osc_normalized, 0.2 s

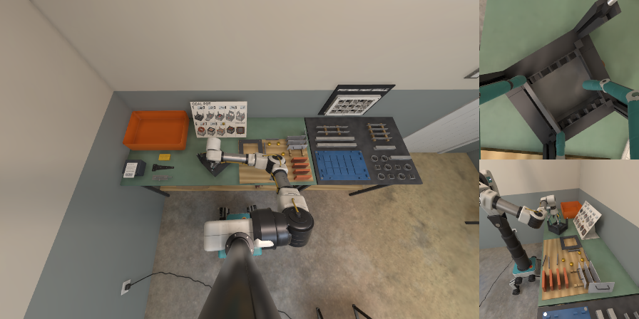R 509 142 874, 11 9 -99, 94 -33 7, 109, tips 0 -66 199, 43 25 200, -56 36 199. Base. Camera 36 -7 1976, 39 -2 -92, -7 -100 0

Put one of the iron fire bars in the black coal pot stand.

[0.000, 0.000, 0.000, 0.000, 0.000, 0.000, -0.32, 0.000, -0.031, -0.001, 0.021, 0.011, 0.000, -0.024, 0.025, 0.000, 0.000, 0.000, 0.000]
